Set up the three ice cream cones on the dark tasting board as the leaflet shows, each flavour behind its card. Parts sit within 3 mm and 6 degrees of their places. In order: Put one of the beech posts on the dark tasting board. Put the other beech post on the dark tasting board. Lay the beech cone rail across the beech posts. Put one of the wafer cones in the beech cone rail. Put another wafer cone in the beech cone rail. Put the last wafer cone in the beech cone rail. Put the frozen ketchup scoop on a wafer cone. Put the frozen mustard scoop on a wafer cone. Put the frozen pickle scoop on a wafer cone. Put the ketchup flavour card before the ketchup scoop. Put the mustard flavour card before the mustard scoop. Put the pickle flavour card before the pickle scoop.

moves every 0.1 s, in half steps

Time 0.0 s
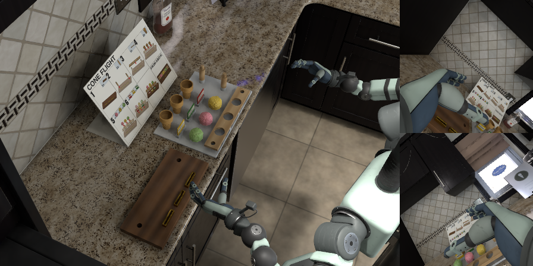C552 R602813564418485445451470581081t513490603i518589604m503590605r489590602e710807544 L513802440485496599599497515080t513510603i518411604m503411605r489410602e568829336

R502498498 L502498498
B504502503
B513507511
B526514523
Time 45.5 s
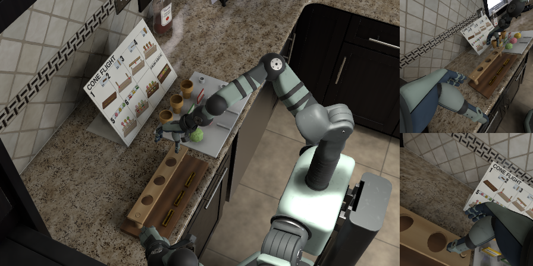C552 R479839506479595475418498557071t512498605i517582605m503581605r489581602e567774535 L481812399530591529570500429080t513510603i518411604m503410605r489410602e526796331

R530496605497522504500t500499500m500501500r500501500
R530498605495520503500
R530498603495520503500
R530498603497522504500
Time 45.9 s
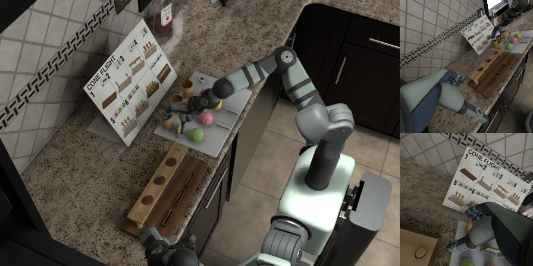C552 R485839528473593475428498569073t512497605i517582605m503582605r489582602e577776544 L481812400530591529570500429080t513510603i518411604m503410605r489410602e526796331

R530496605497522504500e542520534
R528496605497520504500e540524532
R530500605497520504500
R530498605497522504500
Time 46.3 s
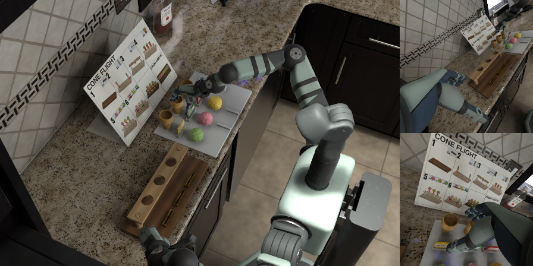C552 R490838550467592478439497579073t512496605i517582605m503582605r489582602e586780551 L481812400530591529570500429080t513510603i518411604m503410605r489410602e526797331

R528498601495524503500i500501500m500501500r500501500
R529500597495526503500
R527504595497528504500
R526508590497522504500
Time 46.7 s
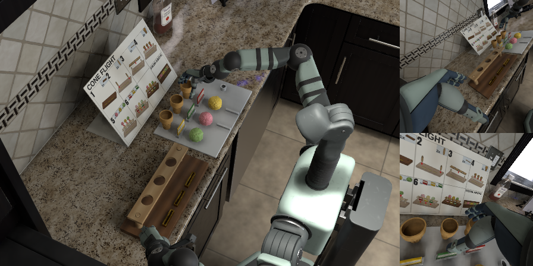C552 R495839571461590482455499589074t512496605i518583605m503583605r489583602e592782554 L481812400529591529570500429080t513510603i518411604m503410605r489410602e526796331

R525514584497514504500
R523520580500508502500
R520524571500506500500
R517524555500506500500
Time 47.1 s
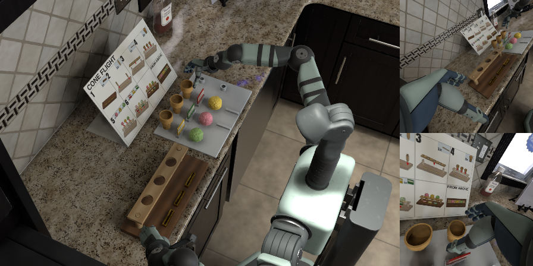C552 R499843588459590484462499592074t512496605i518583605m503583605r489583602e594786556 L481812400529591529570500429080t513510603i518411604m503410605r489410602e526796331

R511520534500504502500
R506510515
hold
hold
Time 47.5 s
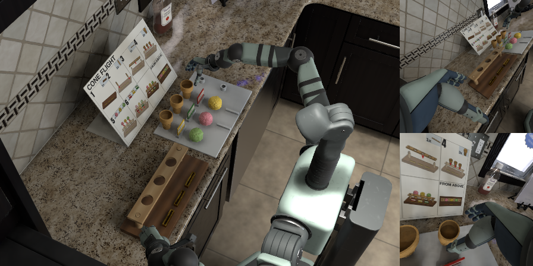C552 R500845593458589484464499593074t512496605i518583605m503583605r489583602e594788557 L481812400529591529570500429080t513510603i518411604m503410605r489410602e526796331

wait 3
R500498498
hold
hold
R502498498
hold
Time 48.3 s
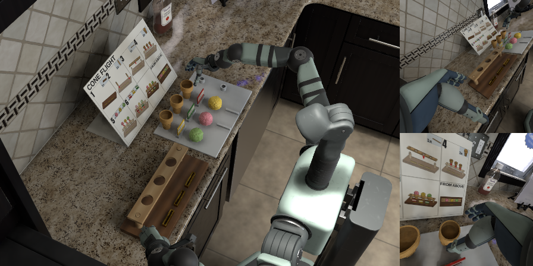C552 R500845593458589485464499593074t512496605i518583605m503583605r489583602e594788557 L481812400530591529570500429080t513510603i518411604m503410605r489410602e526796331

R502500498r500499500
R500508498t500505501i500498501m500499500
R496516497498502500500t500502500i500498500m500498500r500498500
R493524495i500499500m501500500r500497500e486518502
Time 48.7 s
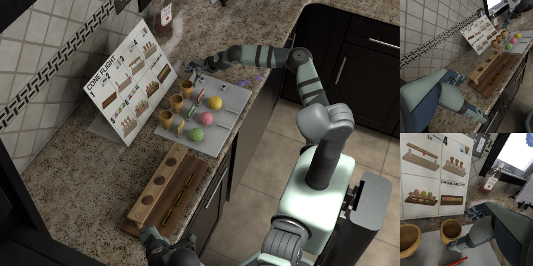C552 R499848592458589484464500593069t512499605i517581606m503581605r489582602e593789557 L481812400529591529570500429080t513510603i518411604m503410605r489410602e526796331

R489530494t500502500i500499500m500499500r500496500
R491534495t500500499m500498500r500499500
R489530494t500502500i500497500m500496500r500498500
R491526495m500496500
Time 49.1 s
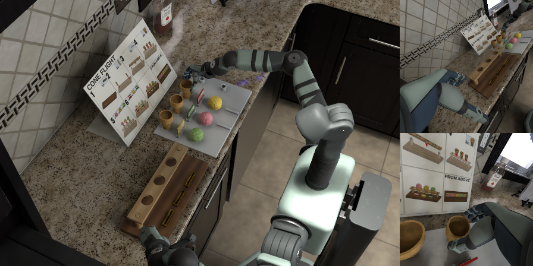C552 R496855591458589484464500593066t512500605i517579606m503579605r489579602e590792557 L481812400529591529570500429080t513510603i518411604m503410605r489410602e526796331

R493518495i500498499
Rt500504500i500501500m500500499
Rt500499500i500501500m500500499
Rt500501500i500499500m500499500r500498500
Rt500503500i500496500r500495500
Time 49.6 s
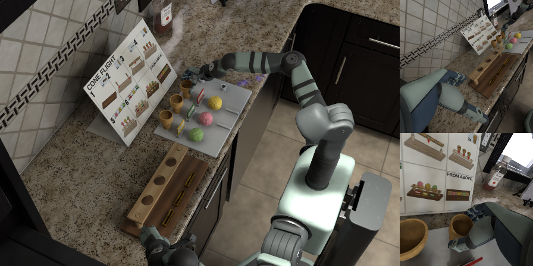C552 R495856591458589484464500593062t512503605i517577606m503577605r489576602e589793557 L481812400529591529570500429080t513510603i518411604m503410605r489410602e526797331

Rt500501500i500500499m500498501r500498500
Rt500503500i500498500m500495500r500496500
Rt500504500i500495500m500495500r500495500
Ri500494500m500495500
Rt500504500i500495500m500495500r500496500
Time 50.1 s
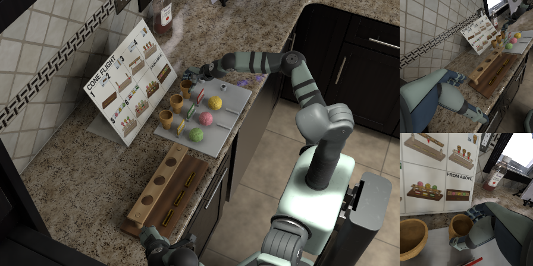C552 R495856591458589484464500593053t513507605i517572605m503571605r489570602e589793557 L481812400530591529570500429080t513510603i518411604m503410605r489410602e526797331

Rt500503500i500495500m500496500r500497500
Rt500504500
Rt500501500i500499500m500499500r500497500
Rt500503500i500499500r500496500
R502490498
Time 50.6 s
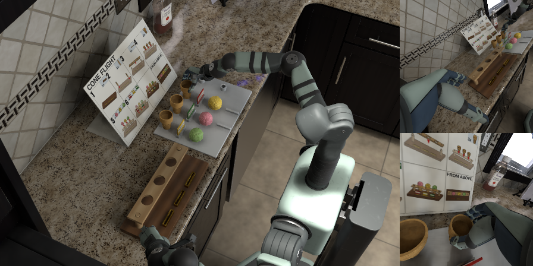C552 R495856591458589484464500593048t513508605i517569605m503569605r489565602e589793557 L481812400530591529570500429080t513510603i518411604m503410605r489410602e526796331

R502476498t500504500i500498500m500498500
R501456496r500498500
R499438490
R497418479500498500500t500504500i500498500
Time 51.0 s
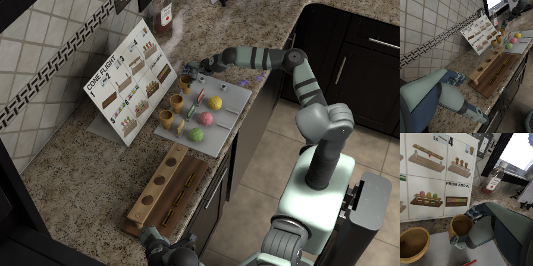C552 R495846589458589484464500593048t513508605i517569605m503568606r489563602e589789556 L481812400530591529570500429080t513510603i518411604m503410605r489410602e526796331

R496406469
R489414448500496500500
R484432427500492500500
R478454410500486500500
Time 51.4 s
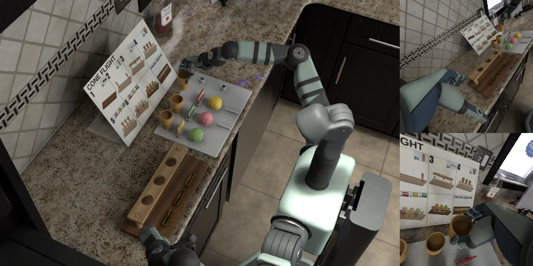C552 R492830577459589482460500592048t512508605i517569605m503568606r489563602e589781552 L481812400529591529570500429080t513510603i518411604m503410605r489410602e526797331

R477472402500482500500
R476484398500480500500e484488488
R476490398500480500500
R478492398498482500500
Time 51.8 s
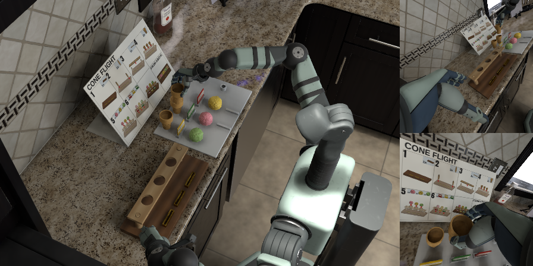C552 R487827555462589477448500585048t512508605i517569605m503568606r489563602e586777549 L481812400530591529570500429080t513510603i518411604m503410605r489410602e526796331

R478492396498484500500
R476490396500484500500
R476492396500482500500
R476492398500482502500
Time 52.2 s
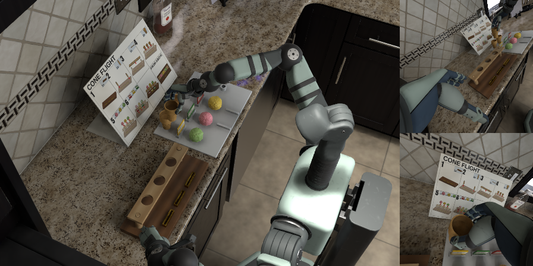C552 R482825533465589472438500578048t512508605i517569605m503568606r489563602e580773544 L481812399530591529570500429080t513510603i518411604m503410605r489410602e526796331

R476492398498484502500e460490470
R478492398498484500500e456492466
R478492398500484500500e455490459
R478492398500484500500e456490456
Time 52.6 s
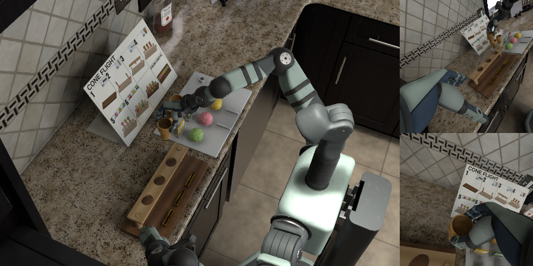C552 R477824511468589468429500571048t512508605i517569605m503568606r489563602e572770536 L481812400530591529570500429080t513510603i518411604m503410605r489410602e526796331

R476492396500482500500
R476492398500482500500
R478492398500484502500
R478492398498482502500
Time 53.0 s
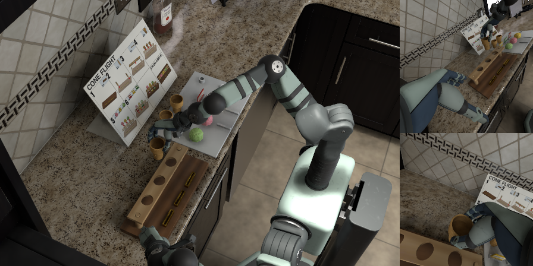C552 R471823489472589465421500561048t512508605i517569605m503568606r489563602e563768525 L481812399530591529570500429080t513510603i518411604m503410605r489410602e526796331

R478492398498480502500
R477496402500482500500
R479500406500484500500
R482510413500488500500e461516444
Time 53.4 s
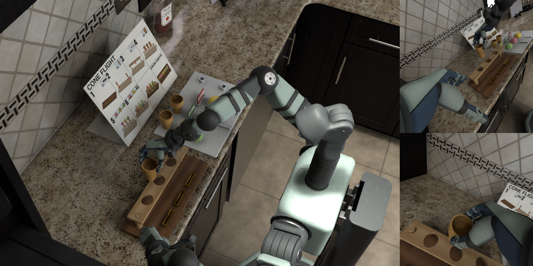C552 R466822468477589461414500551048t512508605i517569605m503568606r489563602e556767513 L481812399530591529570500429080t513510603i518411604m503410605r489410602e526796331

R485522421500492502500
R488530438500496502500
R492530456500496502500
R497528477
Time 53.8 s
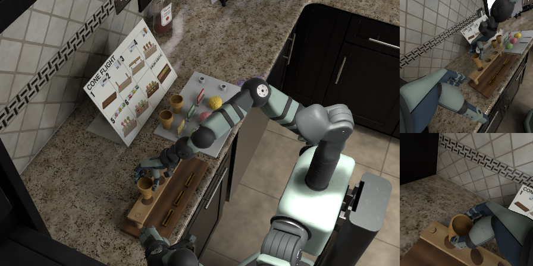C552 R464829455478589460412500547048t512508605i517569605m503568606r489563602e550771504 L481812399530591529570500429080t513510603i518411604m503410605r489410602e526796331

R501524492
R504518501
R504508501
hold
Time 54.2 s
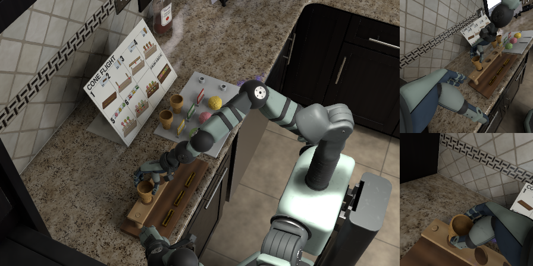C552 R464832455478589460412500547048t512508605i517569605m503568606r489563602e548773503 L481812400530591529570500429080t513510603i518411604m503410605r489410602e526796331

hold
hold
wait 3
R503498505
R505498505
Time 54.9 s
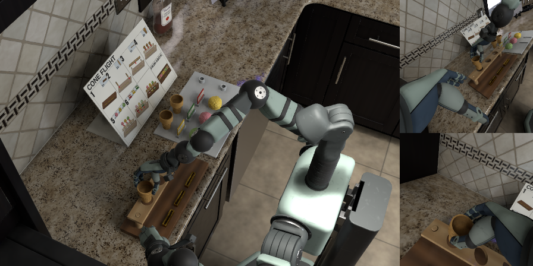C552 R464832455478589460412499547048t512508605i517569605m503568606r489563602e549773503 L481812399530591529570500429080t513510603i518411604m503410605r489410602e526796331

hold
hold
R502512500
R502528500
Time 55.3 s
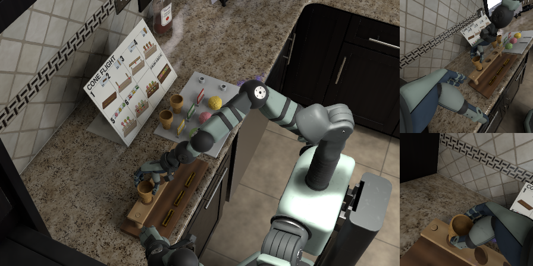C552 R464834455478589460412499547048t512508605i517569605m503568606r489563602e548773504 L481812399529591529570500429080t513510603i518411604m503410605r489410602e526796331

R504540501
R504540501
R504536501
R504532501
